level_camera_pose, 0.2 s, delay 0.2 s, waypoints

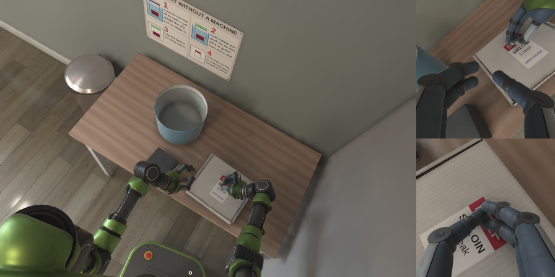R 243 1397 383, -27 78 56, 89 -1 45, 0, tips 0 -7 145, 12 4 146, -12 0 143. L 66 1260 366, 67 58 46, 26 40 -88, 18, tips 0 18 146, 12 -17 146, -12 -17 146. Base. Camera 1481, 10 92 39, 99 -11 0
R561849346473578556589499545000t500500500i500500500m500500500 L516815341567558546526540412018t500500500i500500500m500500500 B500500500

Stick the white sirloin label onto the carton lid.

R561839343473579554589500546041t500476501i500524500m500529504 L517815342567559546526540412039t500510500i500489501m500489501 B500501500
